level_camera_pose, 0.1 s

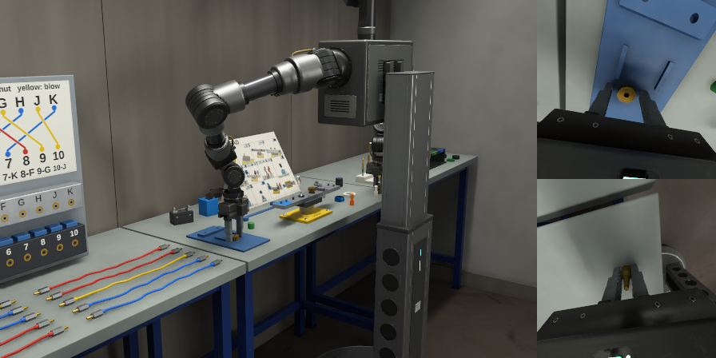R 485 597 2413, 0 100 0, 79 0 -61, 17. L -120 589 1770, 0 100 -1, 54 0 84, 47. Base. Camera 613, 0 22 98, 100 1 0
R621649853500600500579500439017 L470647692500600499554500584047 B500500500

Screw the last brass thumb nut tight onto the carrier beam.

R621649853500600500579500439000 L470647692500600499554500584007
